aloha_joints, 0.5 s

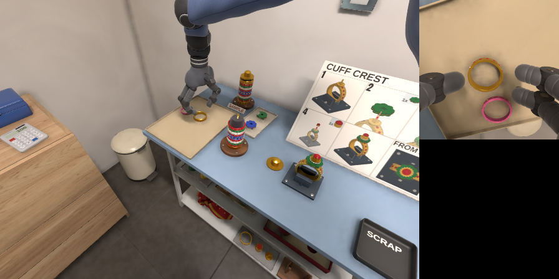R joints 117 -5 -116 84 -65 30 42, 742 237 71, -1 0 -100, -75 66 1, 57, tips 0 -40 166, 15 39 167, -15 39 167. Torso joints 513. Camera 135 23 531, 68 20 -71, 28 -96 0
[2.049, -0.095, -2.016, 1.469, -1.127, 0.531, 0.728, 0.37, 0.000, -0.040, 0.166, 0.015, 0.039, 0.167, -0.015, 0.039, 0.167, 0.513]

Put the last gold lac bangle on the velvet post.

[2.021, -0.109, -2.027, 1.450, -1.108, 0.506, 0.709, 0.37, 0.000, -0.041, 0.166, 0.015, 0.039, 0.166, -0.015, 0.038, 0.167, 0.513]
